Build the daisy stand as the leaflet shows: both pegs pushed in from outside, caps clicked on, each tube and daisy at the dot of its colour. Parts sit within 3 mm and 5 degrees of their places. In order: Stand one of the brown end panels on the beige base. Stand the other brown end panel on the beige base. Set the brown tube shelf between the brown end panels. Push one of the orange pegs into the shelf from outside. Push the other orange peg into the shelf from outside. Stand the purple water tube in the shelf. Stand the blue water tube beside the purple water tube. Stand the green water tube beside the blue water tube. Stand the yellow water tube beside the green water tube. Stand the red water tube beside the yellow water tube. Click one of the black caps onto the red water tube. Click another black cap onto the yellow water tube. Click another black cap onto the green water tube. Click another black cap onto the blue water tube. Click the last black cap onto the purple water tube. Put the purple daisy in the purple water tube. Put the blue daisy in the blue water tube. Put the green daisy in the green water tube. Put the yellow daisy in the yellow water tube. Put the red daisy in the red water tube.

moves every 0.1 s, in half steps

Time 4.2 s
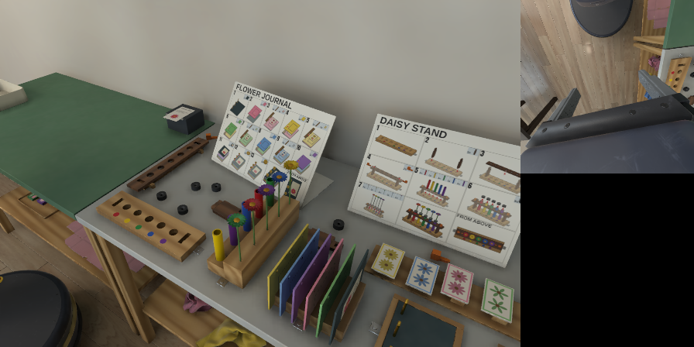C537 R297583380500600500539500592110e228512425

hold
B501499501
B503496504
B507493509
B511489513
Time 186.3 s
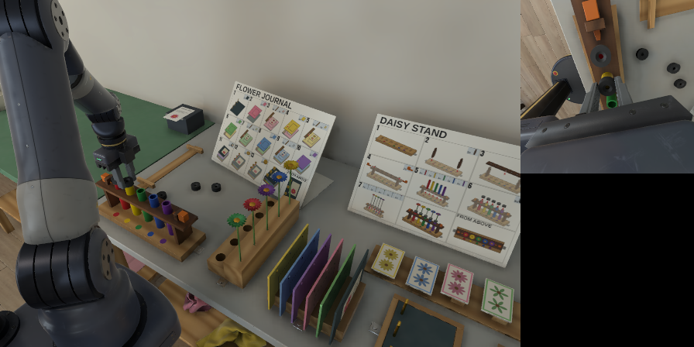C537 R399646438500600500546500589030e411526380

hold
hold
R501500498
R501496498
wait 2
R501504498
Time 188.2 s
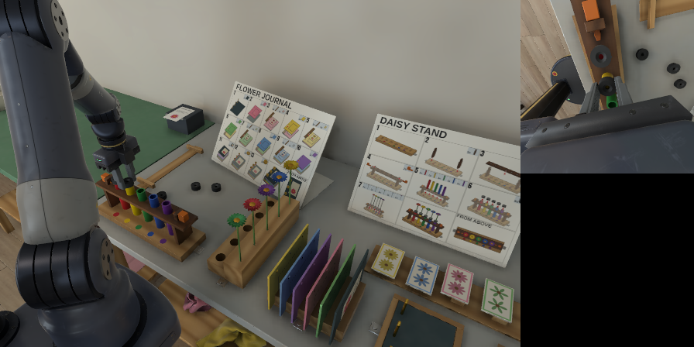C537 R399646438500600501546499589030e411526380

hold
R502500496
R502496496
R502494496
R503496497502500501500
R503504499
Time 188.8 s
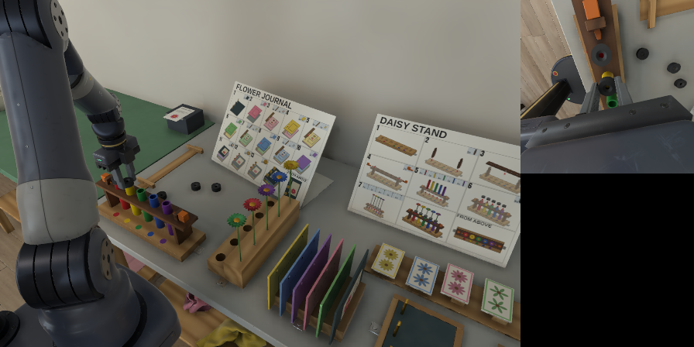C537 R399645437500600501546499589030e411525380

R501508498
R501506498
hold
R502506496500500500500
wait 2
R502500496
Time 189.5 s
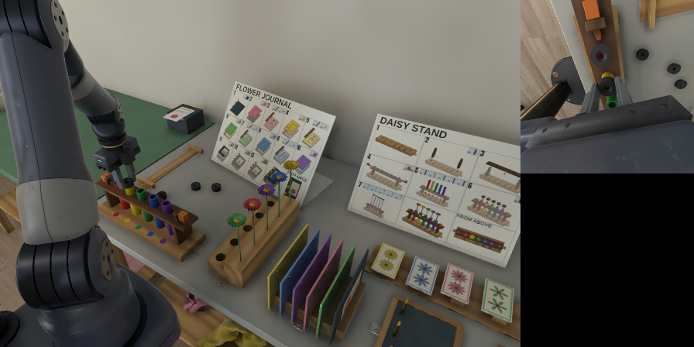C537 R399646437499600501546499589030e411525380

R502494496
R503494499
hold
R503504499
R501510498
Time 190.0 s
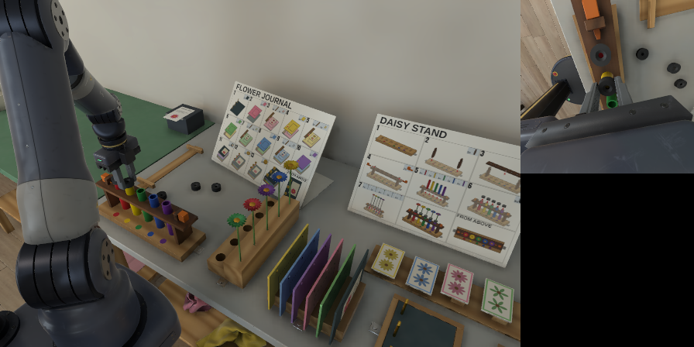C537 R399646437500600501546499589030e411525380

R501508498
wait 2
R501500498
R501494498
R499494497
R497498497
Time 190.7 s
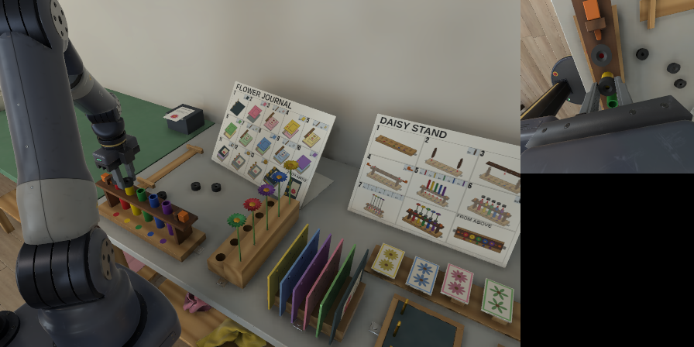C537 R399645437500600501546499589030e411525380

R499506497
R501510498
R501508498
hold
hold
R501500498497500501500
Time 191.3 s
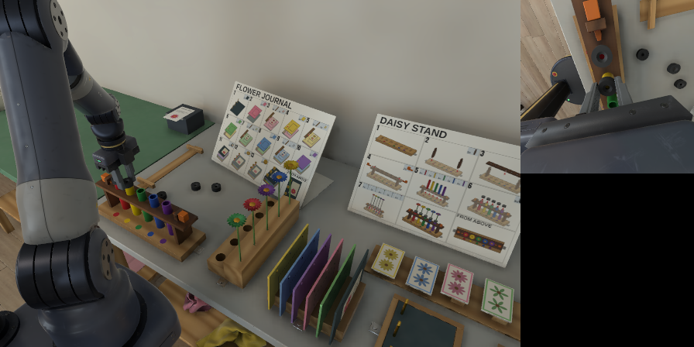C537 R399646437500600501546499589030e411525380

R501496498
R503494499500500500500
R505496498
R505504498
R503510499
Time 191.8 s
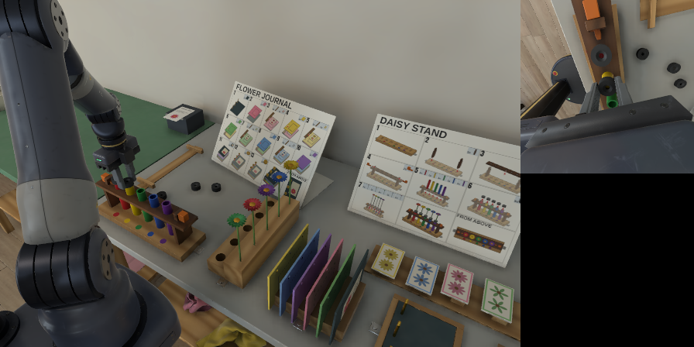C537 R399646437500600501546499589030e411526380

hold
R502506496501500498500
hold
hold
R503500497
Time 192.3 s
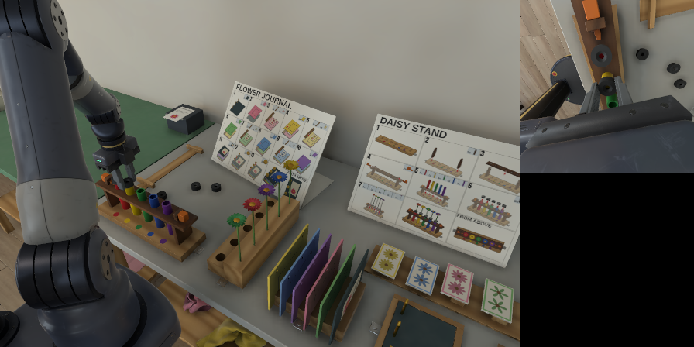C537 R399646437500600501546499589030e411526380

R503494497
hold
hold
R501504498
R501510498
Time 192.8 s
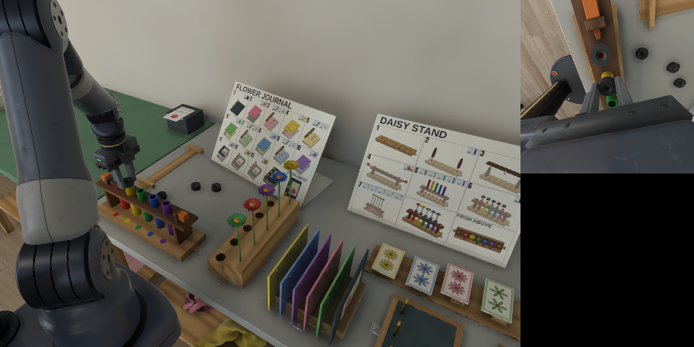C537 R399646437501600501546499589030e411525380

hold
hold
R502500496
R502496496
R503494499
R502494501
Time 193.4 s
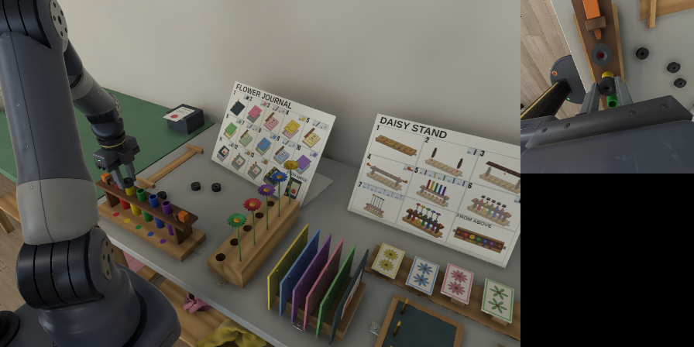C537 R399646437501600501546499589030e411525380

hold
R501498498499500502500
hold
hold
R501498498
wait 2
